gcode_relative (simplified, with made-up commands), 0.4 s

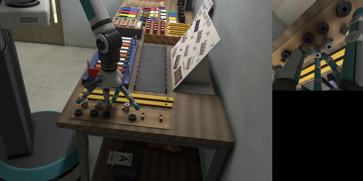R 365 -483 840, 0 0 -100, 37 93 0, 18, tips 0 -16 147, 111 -36 130, 10 14 147, -11 15 147, -113 -37 129. Base. Camera 221 -1242 1425, 26 78 -56, 96 -27 6

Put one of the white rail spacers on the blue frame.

G91 G1 X-0.1 Y-0.4 Z3.9 A0.0 B0.0 C0.0 S0.4
M100 (thumb) 0.0 7.9 -5.6
M100 (index) -8.3 3.0 7.2
M100 (middle) -3.5 -5.9 -5.5
M100 (ring) 3.6 -5.2 -4.6
M100 (little) 6.8 2.1 5.7
